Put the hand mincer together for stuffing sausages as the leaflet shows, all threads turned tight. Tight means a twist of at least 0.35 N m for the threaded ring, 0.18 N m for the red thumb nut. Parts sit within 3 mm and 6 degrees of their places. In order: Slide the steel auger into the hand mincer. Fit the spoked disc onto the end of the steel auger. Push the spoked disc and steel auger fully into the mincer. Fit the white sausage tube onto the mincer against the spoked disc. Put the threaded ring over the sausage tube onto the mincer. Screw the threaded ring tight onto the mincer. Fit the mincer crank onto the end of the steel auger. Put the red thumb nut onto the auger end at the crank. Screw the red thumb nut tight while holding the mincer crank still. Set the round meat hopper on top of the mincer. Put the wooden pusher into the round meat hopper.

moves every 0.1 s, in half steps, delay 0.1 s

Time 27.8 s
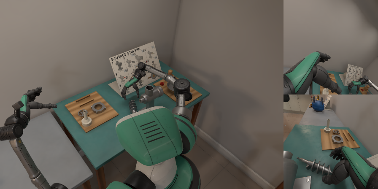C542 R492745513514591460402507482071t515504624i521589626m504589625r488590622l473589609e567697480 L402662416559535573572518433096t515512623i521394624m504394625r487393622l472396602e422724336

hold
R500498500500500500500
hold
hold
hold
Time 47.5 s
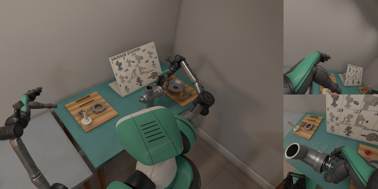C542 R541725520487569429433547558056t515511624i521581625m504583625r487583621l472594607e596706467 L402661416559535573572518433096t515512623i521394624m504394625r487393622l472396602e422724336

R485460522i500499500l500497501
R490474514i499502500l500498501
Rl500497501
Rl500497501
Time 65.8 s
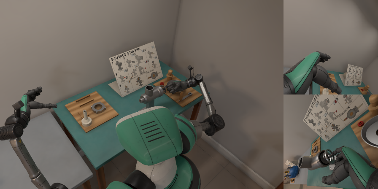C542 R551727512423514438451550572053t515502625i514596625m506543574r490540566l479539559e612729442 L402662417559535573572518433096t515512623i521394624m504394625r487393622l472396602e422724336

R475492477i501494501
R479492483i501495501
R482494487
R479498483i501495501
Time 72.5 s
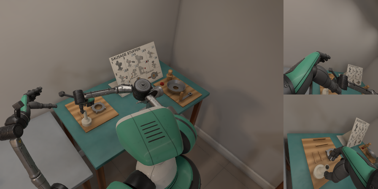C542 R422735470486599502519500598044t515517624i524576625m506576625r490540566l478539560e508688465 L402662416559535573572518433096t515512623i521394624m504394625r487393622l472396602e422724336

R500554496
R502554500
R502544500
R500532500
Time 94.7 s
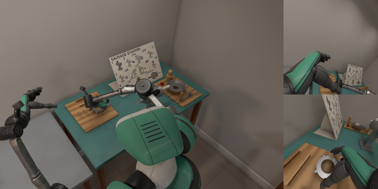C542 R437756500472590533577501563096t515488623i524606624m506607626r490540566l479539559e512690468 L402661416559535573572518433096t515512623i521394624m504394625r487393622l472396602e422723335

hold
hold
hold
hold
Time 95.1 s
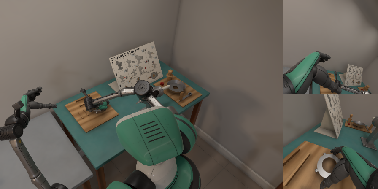C542 R436760501471590534577501563096t515488623i524606624m506607626r490540566l479539559e511692468 L402661416559535573572518433096t515512623i521394624m504394625r487393622l472396602e422724335

hold
Rt500506501i500494501m500497499
Rt500509501i500491501m500495499
Rt500508501i500492501m500495500
Rt500506500i500494500m500494500
Rt500505500i500494500m500494500
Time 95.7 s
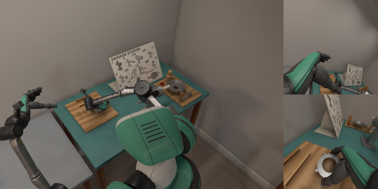C542 R436760501471590534577501563088t515497624i524597625m506602625r490540566l479539559e511692468 L402662416559535573572518433096t515512623i521394624m504394625r487393622l472396602e422724335

Rt499500500i500499500m500495500
Rm500494500
Rt500507501i500496501m500498501
Rt501520501i499489501m500493500r500500498l500500499
Rt502531500i499485501m500489500r500500497l501500497
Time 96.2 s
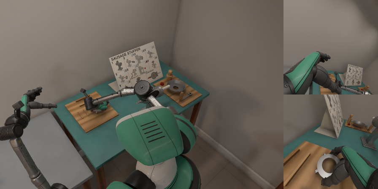C542 R436760501471590534577501563084t515497624i524595625m506596625r490540566l479539559e511692468 L402661416559535573572518433096t515512623i521394624m504394625r487393622l472396602e422724335

Rt502535498i499483500m500485499
Rt502533498r500500497l501501497
Rr500500497
Ri498482501l500500498
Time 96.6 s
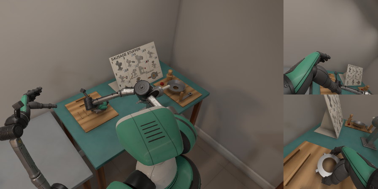C542 R436760501471590534577501563081t515500624i524595625m506596625r490540561l479540555e511692468 L402662416559535573572518433096t515512623i521394624m504394625r487393622l472396602e422724335

Rr500500497l500500498
R502496500
R502478500r500501497l500501498
R504456502498500502500
R518436511496498508500
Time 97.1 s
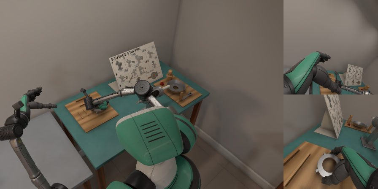C542 R437757501471590533577502563081t515500624i524595625m506596625r490541558l479540553e513690469 L402662416559535573572518433096t515512623i521394624m504394625r487393622l472396602e422724336

R539424523496496516500r500501499l500501499e571458530
R559424536495496524500e605460539
R571432544491494530500e631480540
R578436548491492532500r500501499e639494532
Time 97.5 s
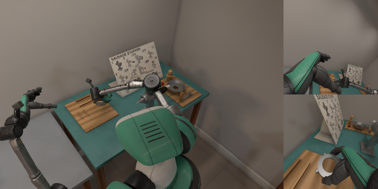C542 R446742507458586529574515565081t515500624i524595625m506596625r490542557l478541552e534683476 L402662416559535573572518433096t515512623i521394624m504394625r487393622l472396602e422724336

R580434550491492532500
R582438548491494532500
R582440548489494532500
R588448547489492530500
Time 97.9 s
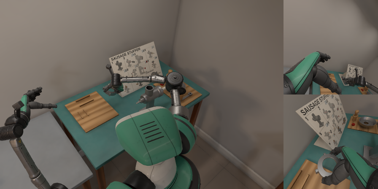C542 R462728517436574520564537567081t515500624i524595625m506596625r490542556l478541551e564688479 L402662416559535573572518433096t515512623i521394624m504394625r487393622l472396602e422724336

R591454545489492530500
R595462543487494530500
R599468543485494530500
R601474541485492528500
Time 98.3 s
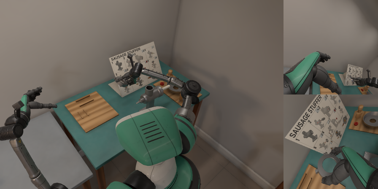C542 R479719526421561511551554567081t515500624i524595625m506596625r490542556l478541551e581698475 L402661416559535573572518433096t515512623i521394624m504394625r487393622l472396602e422724336

R605480539485492526500
R605486535483492525500
R605492533483492525500
R607496533483492523500
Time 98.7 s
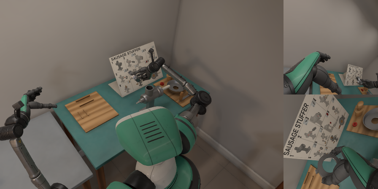C542 R504713535409542498532573560081t515500624i524595625m506596625r490542556l478541551e597712466 L402661416559535573572518433096t515512623i521394624m504394625r487393622l472396602e422724336

R607498531483492523500
R607502527481492523500
R607506525481492521500
R609508523481492521500
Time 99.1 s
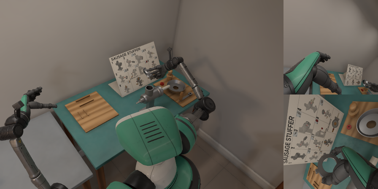C542 R527713541404525487515585551081t515500624i524595625m506596625r490542556l478541551e601715462 L402661416559535573572518433096t515512623i521394624m504394625r487393622l472396602e422724336

R607512519477492521500
R604520511475492519500
R600528503471494517500
R586540483466496511500
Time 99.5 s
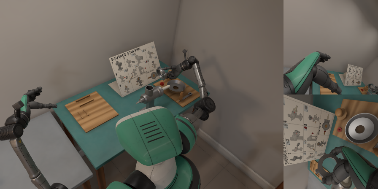C542 R550716545403507478499594535081t515500624i524595625m506596625r490542556l478541551e599713464 L402661416559535573572518433096t515512623i521394624m504394625r487393622l472396602e422724336

R565550466464498505500
R538554451466500501500
R518552443468500499500e533522463
R488532446480500499500
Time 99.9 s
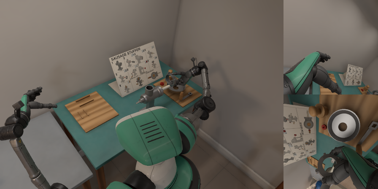C542 R562726537403497477494599510081t515500624i524595625m506596625r490542556l478541551e603716460 L402662416559535573572518433096t515512623i521394624m504394625r487393622l472396602e422724336

R462510451492500498500
R447500456
R445498460
R455498465
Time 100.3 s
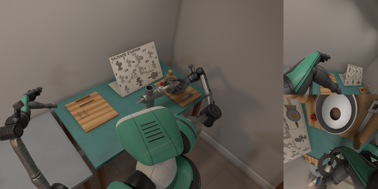C542 R556729528403496478495600503081t515500624i524595625m506596625r490542556l478541551e608721453 L402661416559535573572518433096t515512623i521394624m504394625r487393622l472396602e422724336

R467498475
R482498487e502512490
hold
hold
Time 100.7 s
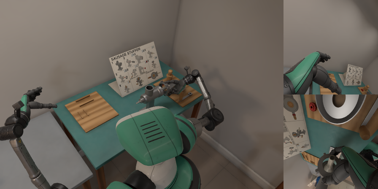C542 R549729522403496478495600503081t515500624i524595625m506596625r490542556l478541551e610724448 L402661416559535573572518433096t515512623i521394624m504394625r487393622l472396602e422724336

hold
hold
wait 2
R488498488500498500500
R477498481500498498500
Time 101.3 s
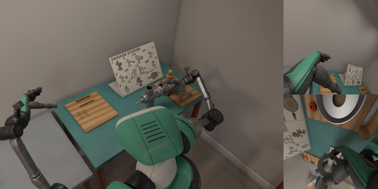C542 R548729522403496478495600503081t515500624i524595625m506596625r490542556l478541551e610724448 L402662416559535573572518433096t515512623i521394624m504394625r487393622l472396602e422724336

R477498479
R479498483
R482498485
R486498486500498500500
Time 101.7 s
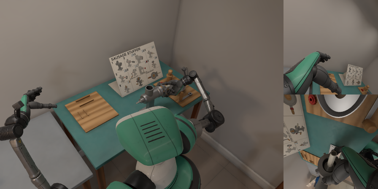C542 R543729518403497477496600503081t515500624i524595625m506596625r490542556l478541551e611725446 L402661416559535573572518433096t515512623i521394624m504394625r487393622l472396602e422724336

R492498490
R496498496
hold
hold
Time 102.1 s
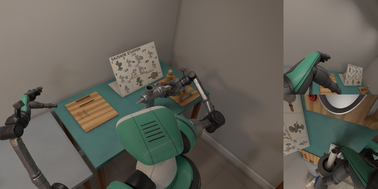C542 R542729516403497476496600504081t515501624i524595625m506597625r490542556l478541551e612725445 L403661416559535573572518433096t515512623i521394624m504394625r487393622l472396602e422724336

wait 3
Rt501516501i499490501m500492500
Rt499500500i500499500m500499500
Rt500499500i500501500m500501500
Rt500499500i500502500m500502500
R498498498t500499500i500502500m500502500
Rt500498500i500502500m500502500
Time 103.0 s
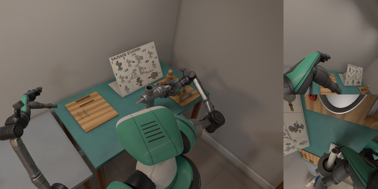C542 R542729516403497476496600503086t515498624i525598625m506599625r490542556l478541551e611725446 L402661416559535573572518433096t515512623i521394624m504394625r487393622l472396602e422724335

Rt500491499i499506500m500508500r500500503l500499501
Rt500490498i499507499m500507500r500499504l501497503
Rt500493499r500497505l501498505
Rm500501500r500499505
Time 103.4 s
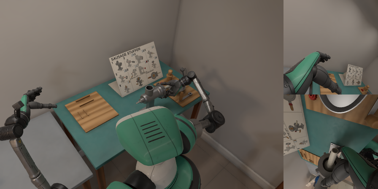C542 R542729516403497476496600503096t515490623i524605624m506606625r490542559l478540553e611725446 L402661416559535573572518433096t515512623i521394624m504394625r487393622l472396602e422724335

Rr500499504l500500503
Rr500501503
Rr500500502l500500502
Rr500500502
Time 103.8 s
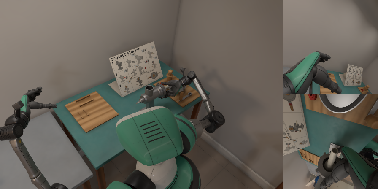C542 R542729516403497476496600503096t515488623i524602625m506607625r491540565l479539558e611725446 L402661416559535573572518433096t515512623i521394624m504394625r487393622l472396602e422724336

Rl500500502
hold
R508498506
R523498517
R539498529502498498500i500504499e490492516
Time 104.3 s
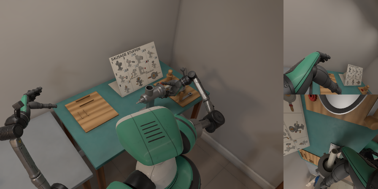C542 R544729518403497476496600503096t515488623i524602625m506607625r491540566l478539560e611724447 L402661416559535573572518433096t515512623i521394624m504394625r487393622l472396602e422724336

R551496538510496496500e487488524
R551492538518492493500e485484528
R543490529526486491500e489480522
R535486523530484491500e491480518
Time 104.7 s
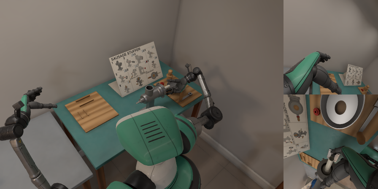C542 R554728525405505470500599516096t515488623i524606624m506607625r491540566l478539560e608721452 L402662416559535573572518433096t515512623i521394624m504394625r487393622l472396602e422724336

R533486519532482489500
R531486519532482489500
R531486519532484489500
R529486517532484491500
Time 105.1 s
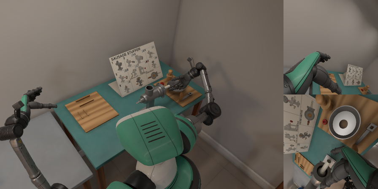C542 R562726529410520461504592539096t515488623i524606624m506607625r491540566l478539560e606716456 L402662416559535573572518433096t515512623i521394624m504394625r487393622l472396602e422724336

R529486517532482491500
R526486515532482491500
R524488513530482491500
R522488511530482491500
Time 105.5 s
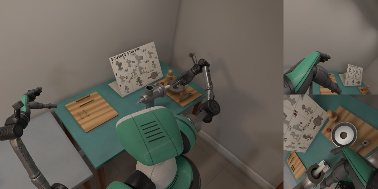C542 R568723533418536455502580560096t515488623i524606624m506607625r491540566l478539560e605713458 L402661416559535573572518433096t515512623i521394624m504394625r487393622l472396602e422724336

R520488509532482491500
R512488506532480491500
R506490500530478493500
R498492494528478495500e502512498
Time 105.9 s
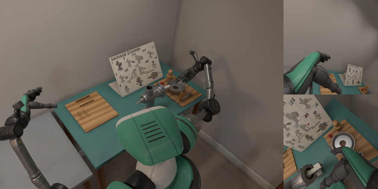C542 R571722534428551454496564577096t515488623i524606624m506607625r491540566l478539560e605713458 L402661416559535573572518433096t515512623i521394624m504394625r487393622l472396602e422724336

R488496488528478497500
R477496483526476499500
R469496479526474501500
R463496475526474503500
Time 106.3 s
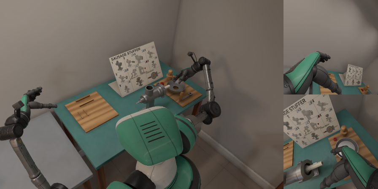C542 R567721531437562453482547586096t515488623i524606624m506607625r491540566l478539560e607717455 L402661416559535573572518433096t515512623i521394624m504394625r487393622l472396602e422724336

R461496473526474503500
R457496473526474505500
R455496471524474507500
R453496471524474507500
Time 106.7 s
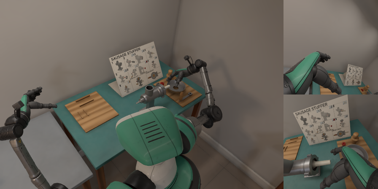C542 R559721525443568454465531589096t515488623i524606624m506607625r491540566l478539560e608720452 L402661416559535573572518433096t515512623i521394624m504394625r487393622l472396602e422724336

R451496471524474507500
R451496469524474509500e498524492
R451498469524474509500e496524494
R455498473522476507500e496518496
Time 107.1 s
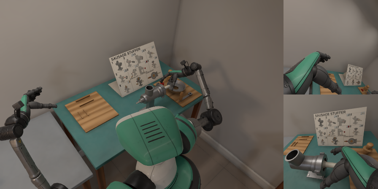C542 R548721518449574457445510583096t515488623i524606624m506607625r491540566l478539560e609726449 L402661416559535573572518433096t515512623i521394624m504394625r487393622l472396602e422724336

R465498479516480506500
R478496485510488506500
hold
hold
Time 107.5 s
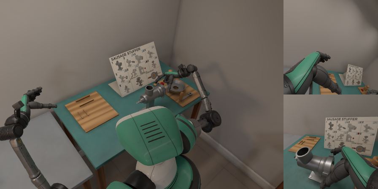C542 R542720515450576459436501577096t515488623i524606624m506607625r491540566l478539560e608727449 L402662416559535573572518433096t515512623i521394624m504394625r487393622l472396602e422724336

R502500500500500500500
hold
R494508506
R483522517
R473510525
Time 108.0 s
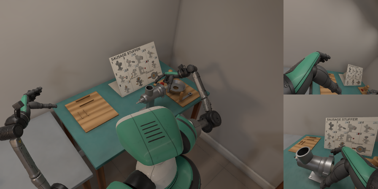C542 R541722516450576458436501577096t515488623i524606624m506607625r491540566l478539560e608727450 L402661416559535573572518433096t515512623i521394624m504394625r487393622l472396602e422724336

R471476533
R467458541
R460466549502502500500t499506502
R456484553
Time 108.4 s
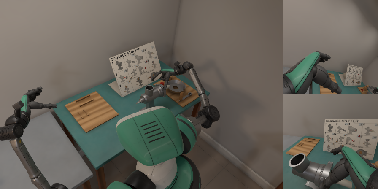C542 R535717523450576458436501577096t515485622i524606624m506607625r491540566l478539560e604719458 L402661416559535573572518433096t515512623i521394624m504394625r487393622l472396602e422724336

R456504555t500505502
R467504543
R483484521t499505502
R510470488
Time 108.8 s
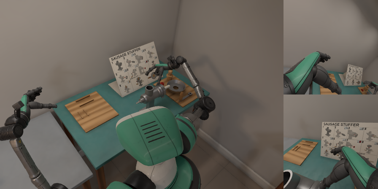C542 R526716533450576459437501577096t516488623i524606624m506607625r491540566l478539560e598712464 L402662416559535573572518433096t515512623i521394624m504394625r487393622l472396602e422724336

R540472449t499500500
R560496426500500500500t500497499
R564528422
R546550443
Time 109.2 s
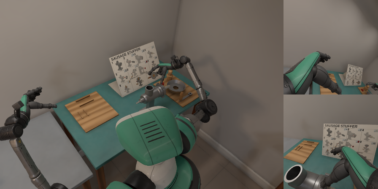C542 R535714522450577460437500578096t515488623i524606624m506607625r491540566l478539560e606721454 L402661416559535573572518433096t515512623i521394624m504394625r487393622l472396602e422724336

R519558475
R494534504e500510496
R479486525e483486529
R467462539e475466545
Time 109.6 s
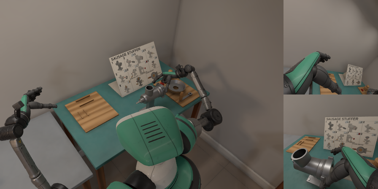C542 R539722518450576459437501577096t517482621i524606624m506607625r491540566l478539560e607724452 L403661416559535573572518433096t515512623i521394624m504394625r487393622l472396602e422724336

R460464551t498507502e471458547
R456486555t498506502e469462543
R456504555t498506502e469464539
R465504543e475470529
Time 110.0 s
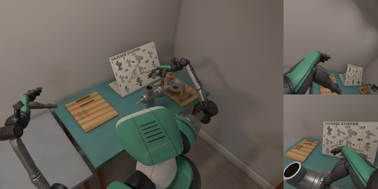C542 R530716529451576458436501577096t515487622i524606624m506607625r491540566l478539560e601715462 L402662416559535573572518433096t515512623i521394624m504394625r487393622l472396602e422724336

R483482523t499505501e483480519
R510468488e502506496
R540474447t501499500
R560496424t500497500
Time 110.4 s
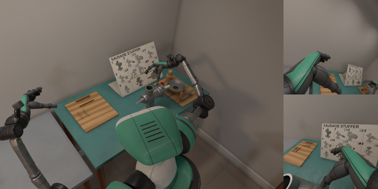C542 R528713531451576459437501577096t514491623i524606624m506607625r491540566l478539560e601715462 L402662416559535573572518433096t515512623i521394624m504394625r487393622l472396602e422723336

R564530424t501497499
R546550445
R517558475e517534463
R494532504e500512494
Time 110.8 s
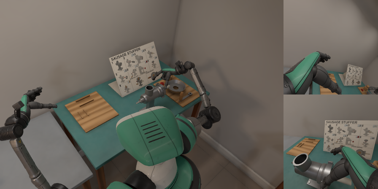C542 R539718518450577460437500578096t515488623i524606624m506607625r491540566l478539560e608724452 L402661416559535573572518433096t515512623i521394624m504394625r487393622l472396602e422724335

R481486525e485482528
R467464539t498505502
R458466551t497507503
R456484555t497507502
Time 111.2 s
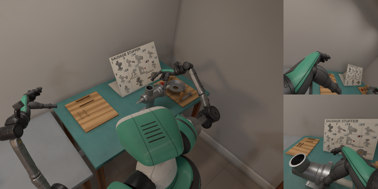C542 R534717523450576459437501577096t517485621i524606624m506607625r491540566l478539560e604719458 L402661416559535573572518433096t515512623i521394624m504394625r487393622l472396602e422724336

R458506555
R467504541
R483484521t496504501
R510470488t497503501
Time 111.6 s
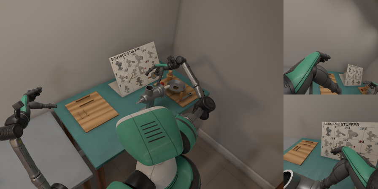C542 R526716533451576458436501577096t515489623i524606624m506607625r491540566l478539560e598712464 L402662416559535573572518433096t515512623i521394624m504394625r487393622l472396602e422724336

R540472449t500499500e525534471
R560496426t502498500e538558449
R562528424t502497500e540562439
R544548445e532550443
